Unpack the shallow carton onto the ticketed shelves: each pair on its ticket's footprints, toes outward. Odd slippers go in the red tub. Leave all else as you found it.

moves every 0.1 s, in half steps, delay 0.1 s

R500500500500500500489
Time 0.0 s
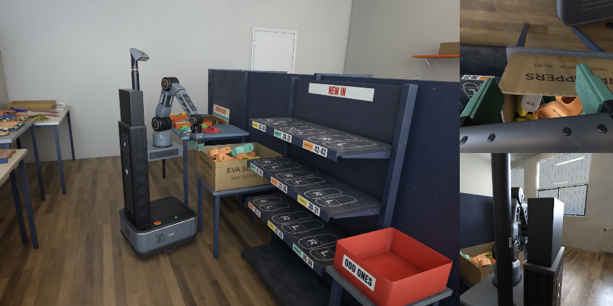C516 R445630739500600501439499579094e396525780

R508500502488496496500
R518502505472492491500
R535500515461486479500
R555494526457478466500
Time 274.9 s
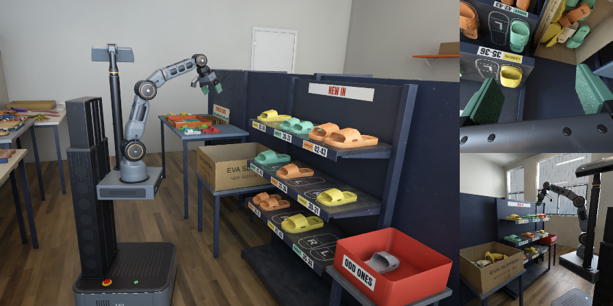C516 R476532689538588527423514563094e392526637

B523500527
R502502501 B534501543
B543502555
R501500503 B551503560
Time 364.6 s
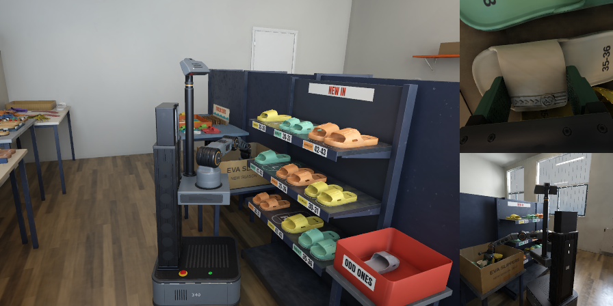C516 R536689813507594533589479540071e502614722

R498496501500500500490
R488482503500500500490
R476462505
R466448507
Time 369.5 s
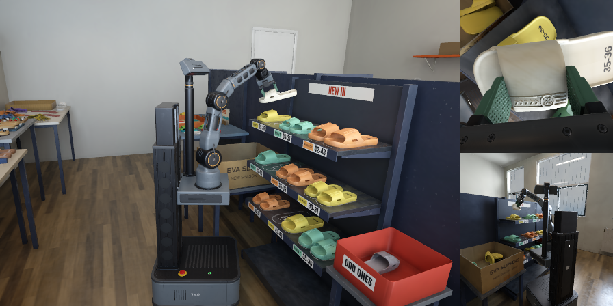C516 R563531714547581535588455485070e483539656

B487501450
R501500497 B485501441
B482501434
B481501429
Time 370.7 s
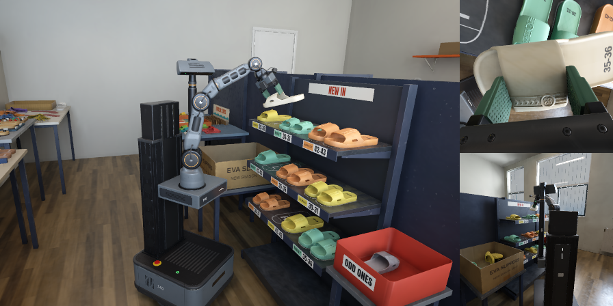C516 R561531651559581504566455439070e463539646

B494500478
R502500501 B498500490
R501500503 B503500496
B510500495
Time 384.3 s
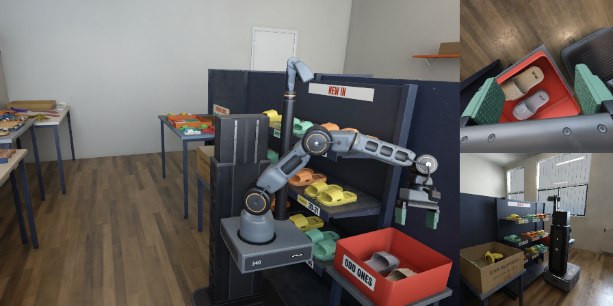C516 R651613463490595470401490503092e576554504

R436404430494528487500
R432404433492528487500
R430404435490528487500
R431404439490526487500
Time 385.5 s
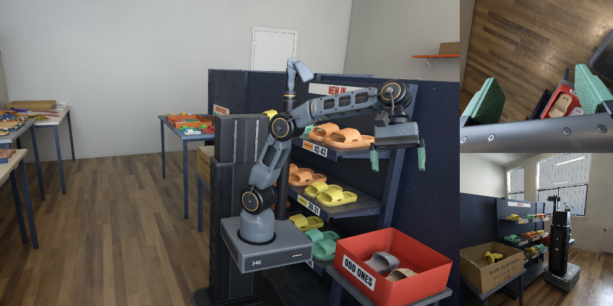C516 R607555427496589454419523554092e550542501

R492494497
R500500500
hold
hold
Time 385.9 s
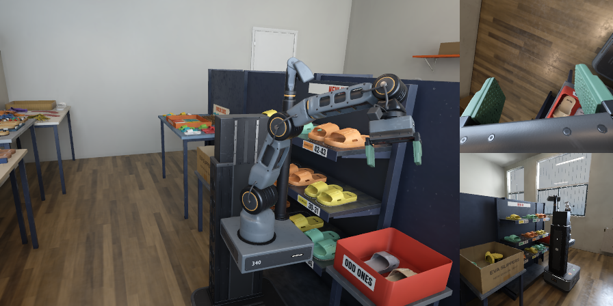C516 R604552426496588453421526555092e549542502

B497500501
B493500504
B488500507
B483500509
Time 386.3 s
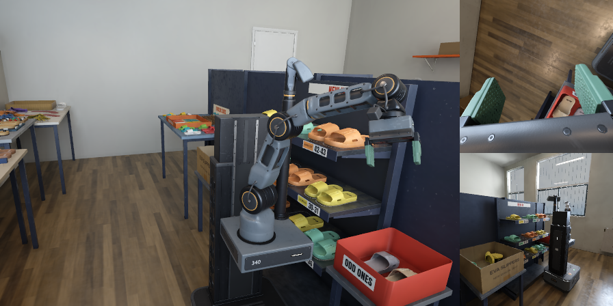C516 R604552427496588453420526555092e549542503

B477500511
B472500514
B468499517
B464499519
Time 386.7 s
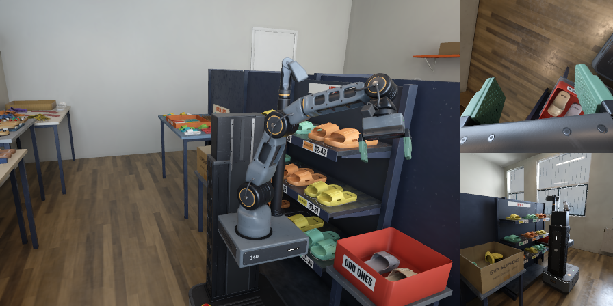C516 R604552438497588453419526552092e547542513

B459499519
B454499520
R500500502 B450499524
B447499526
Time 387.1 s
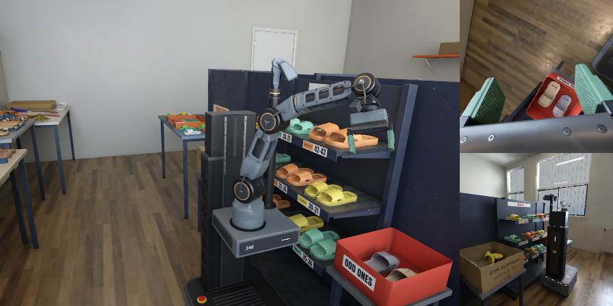C516 R604552460500588453416526547092e542542530

B444499528
B440498530
B437498532
B434498532
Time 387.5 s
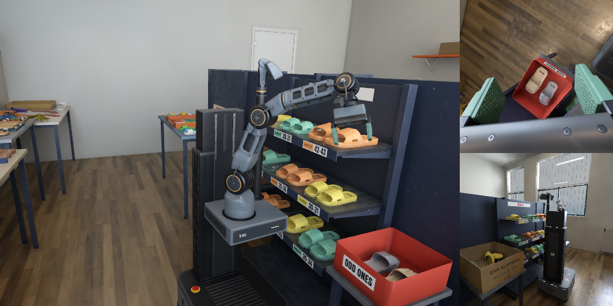C516 R602552489504588453412526540092e534542554

B432498533
B430498535
B428497535
B427497536
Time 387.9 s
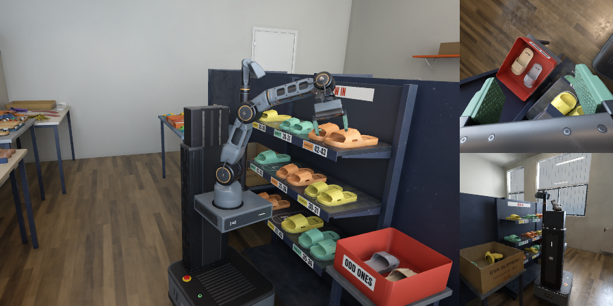C516 R595552525509588453408526531092e521542583

B426497536
B425497535
B425497536
B425497536
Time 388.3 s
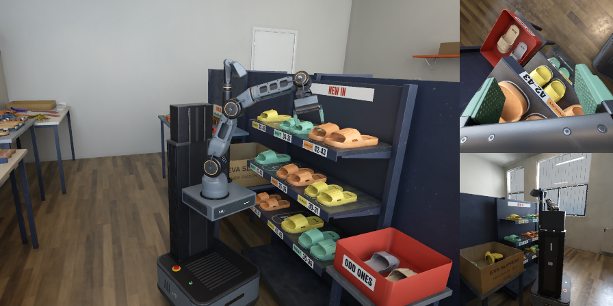C516 R584552562514588455405526520092e504542612

B425497536
B426497535
B427497535
B429498534
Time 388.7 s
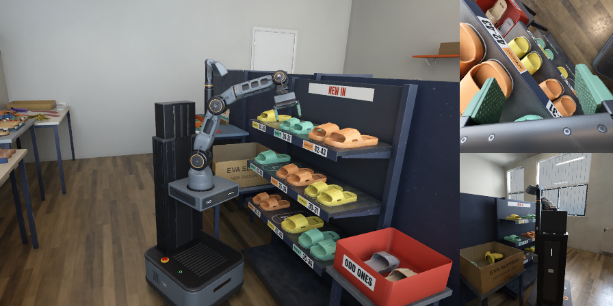C516 R568552599519588457404526509092e483542639

B431498533
B433498533
B435498533
B437498531
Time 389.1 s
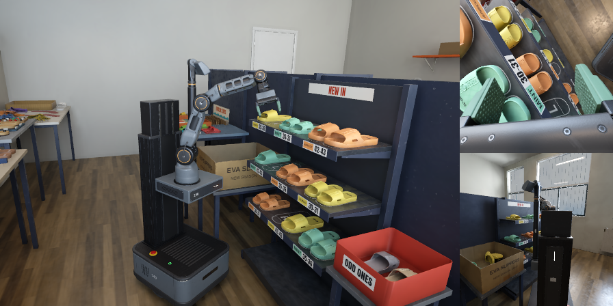C516 R550552631524588459403526499092e462542662

B440498529
B444498527
B448498525
B452499523
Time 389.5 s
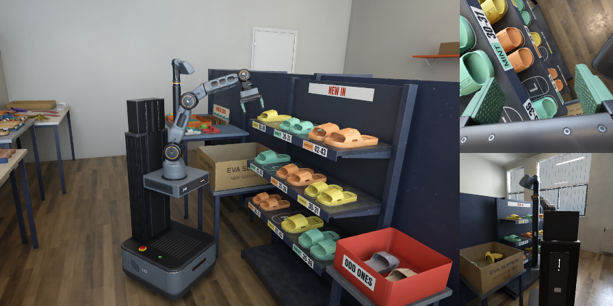C516 R532552658527588461404526491092e441542680

B456499520
R501500498 B460499519
B464499518
R501500498 B469499514
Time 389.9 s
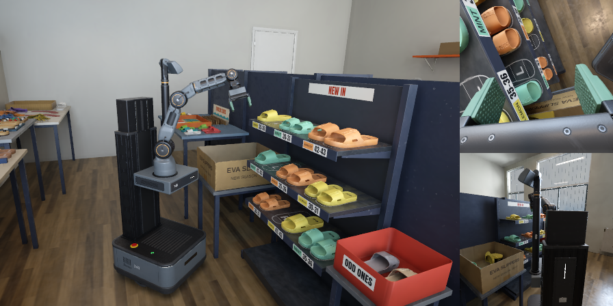C516 R517552676530588463405526484092e424542692

B474499511
B479499509
B483499507
B488500504
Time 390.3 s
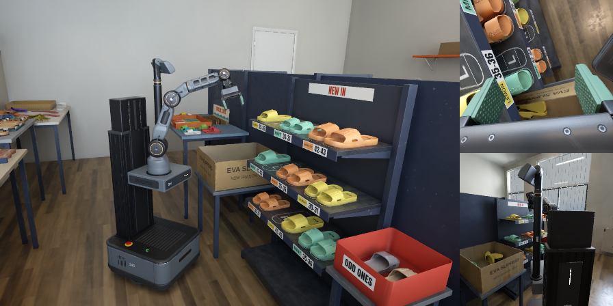C516 R507552686531588464405526480092e414542699

B494500502
B499500504
B503500511
B507500523
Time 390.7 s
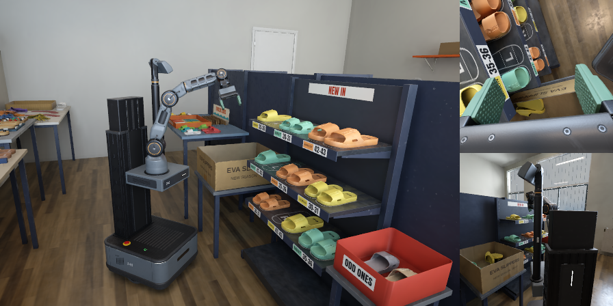C516 R504552688532588465406526480092e411542701

B511500536
B515500547
R500500503 B518501556
B520501564
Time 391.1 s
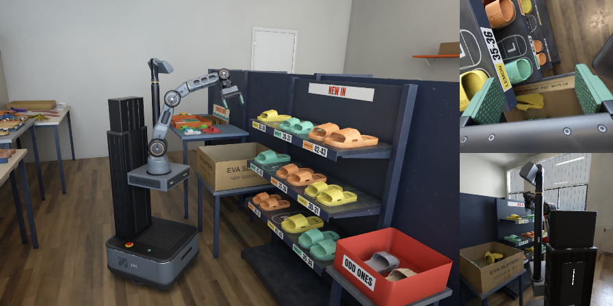C516 R509552698535588467408526472092e415542702

B523501571
B525502576
B526502582
B527502584
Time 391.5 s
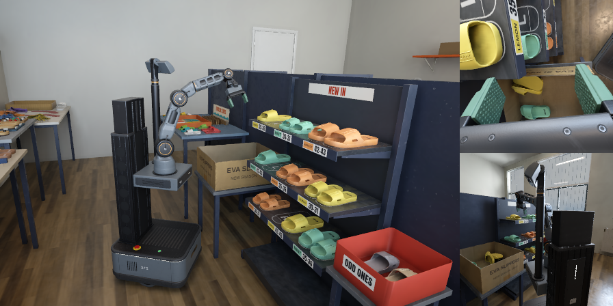C516 R517552721540588475415526454092e424542707

R498498501 B527502584
B527502584
R498500501 B526502581
B525502576
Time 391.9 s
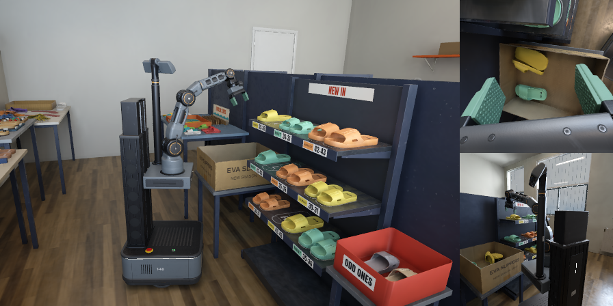C516 R520552751545588485428526435092e433542715

B523502569
B520502561
B517502551
B514501541
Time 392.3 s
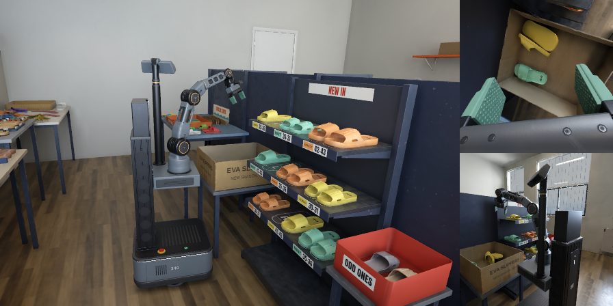C516 R516552777547588494443526422092e439542724

R502500498 B511501529
B507501518
hold
R500500498
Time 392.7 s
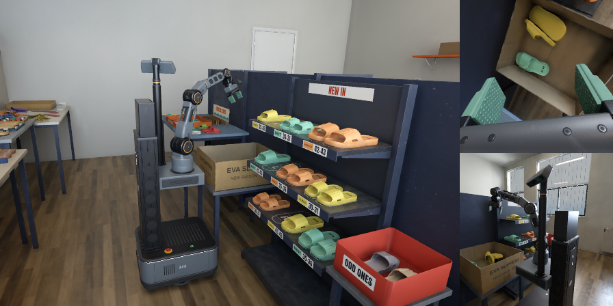C516 R513552789547588499451526417092e441542728

hold
hold
hold
hold
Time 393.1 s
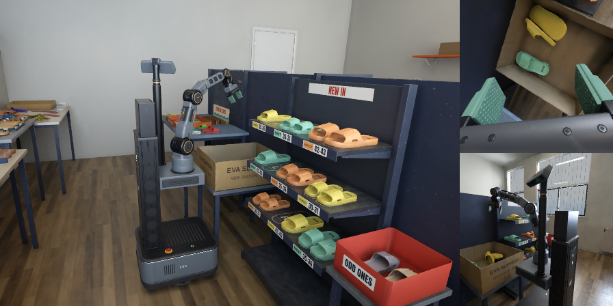C516 R513552788547588499451526417092e441542728

B500500500 E494500
E476499
E448498
E416497
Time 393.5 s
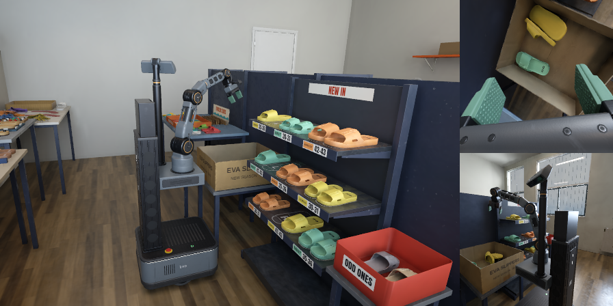C516 R514552788547588499451526417092e441542728

E387495
E363494
E347493
E339493
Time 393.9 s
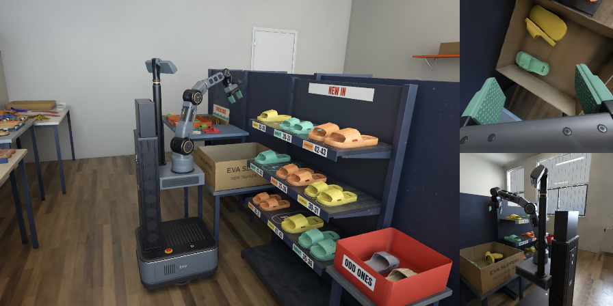C516 R513552788547588499451526417092e441542728

E341493
E351493
E370494
E396495
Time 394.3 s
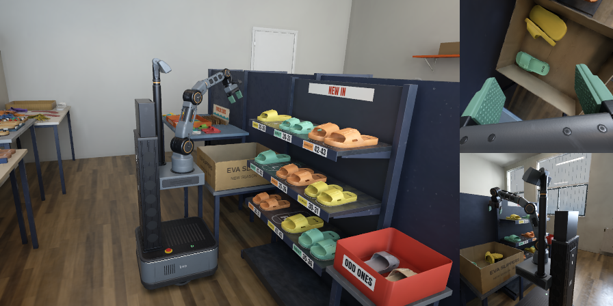C516 R513552788547588499451526417092e441542728

E428497
hold
hold
hold
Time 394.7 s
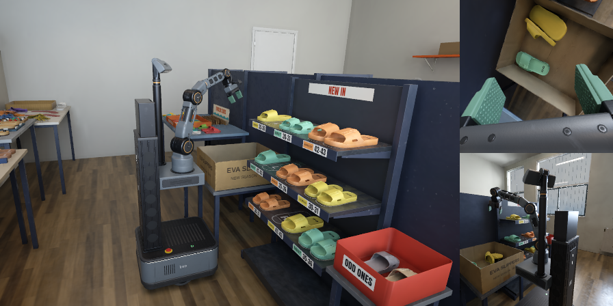C516 R513552788547588499451526417092e441542728

hold
hold
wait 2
R506522516502502500460
R513546534504504500460
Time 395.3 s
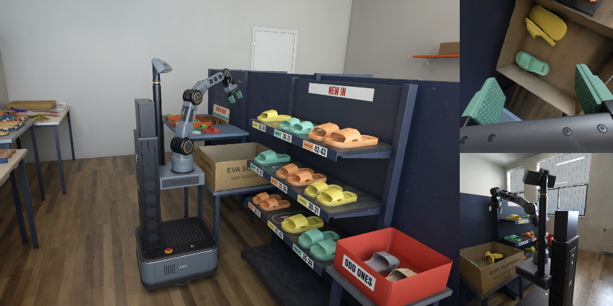C516 R514552789548588499451526417092e441542728

R520570551504506502460
R520582557506506502500
R520598563508508502460
R518606565510510502460
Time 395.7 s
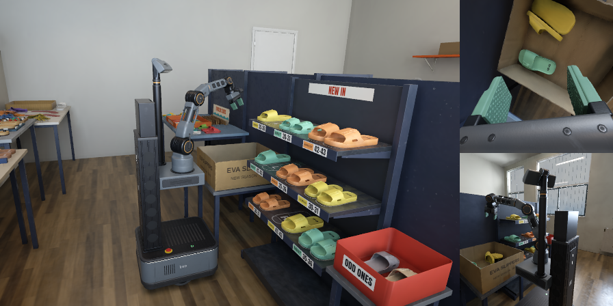C516 R518568800547589500446528421069e444544733

R518612565510510502460
R516614562512512502460
R514614560514512502460
R512614558516514504462
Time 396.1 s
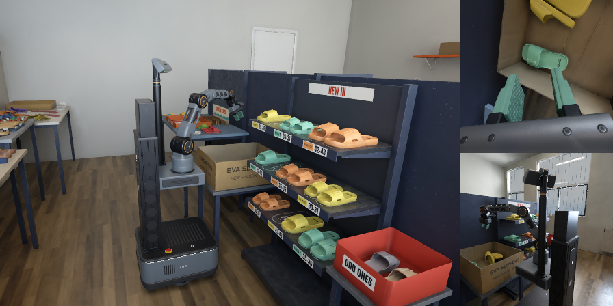C516 R521592813545589503439534428033e449549741

R512616556518514503500
R512618554518514503500
R510618552518514503500
R508618552518512501500
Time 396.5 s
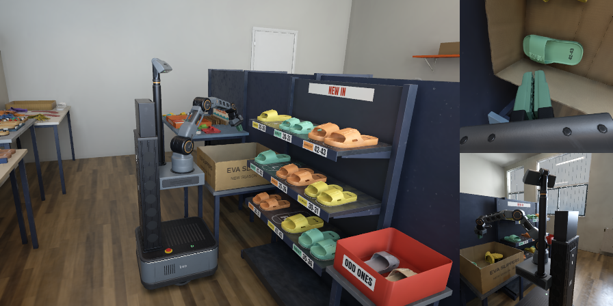C516 R523618825544590509431540440000e454556750

R505618548516510502500
R505620544516510504500
R503622540516508504500
R501622534514506502500
